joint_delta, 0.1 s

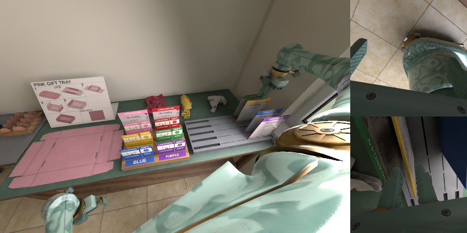R joints 51 91 -57 60 127 -98 -70, 299 -727 1031, 0 1 -100, -93 37 0, 20. L joints 1 5 -1 95 41 -111 38, 346 264 736, 0 0 -100, 0 -100 0, 110. Torso joints 399. Base. Head -32 48. Camera 113 -42 1435, 57 -35 -74, -53 -85 0

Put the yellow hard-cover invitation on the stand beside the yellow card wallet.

R497493498483495507484500 B500500500
